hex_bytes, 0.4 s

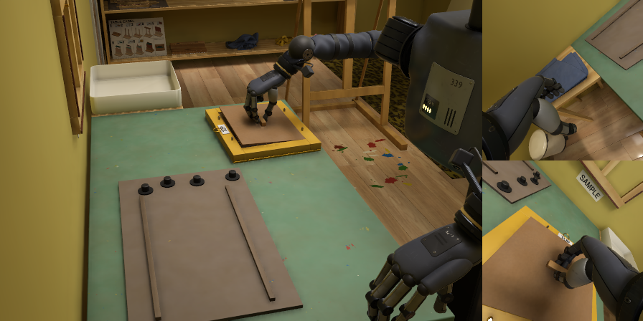R 52 636 1406, -9 100 2, -96 -8 -27, 9, tips 15 31 125, 24 54 126, 6 55 125, -10 43 56, -22 42 51. L 221 514 530, -1 100 0, 98 1 19, 72, tips 15 -3 125, 21 -90 125, 4 -91 125, -12 -91 122, -28 -93 108. Camera 688, 0 48 88, 100 0 0

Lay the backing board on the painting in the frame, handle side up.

8017FA867888856805FFF8008008008008008008008008008008008008008008008008008008008008003ED800800800800800800800800800800800800800800800
